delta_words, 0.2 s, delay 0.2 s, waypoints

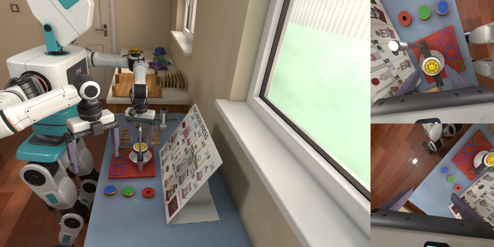R -252 520 624, 0 100 0, 73 0 68, 128. L -159 654 950, 0 100 0, -100 0 9, 82. Base. Camera 786, 4 49 87, 100 -9 0

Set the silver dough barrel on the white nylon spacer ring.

R right 0 tipaway 0 L up 30 away 90 ccw 15 close 3
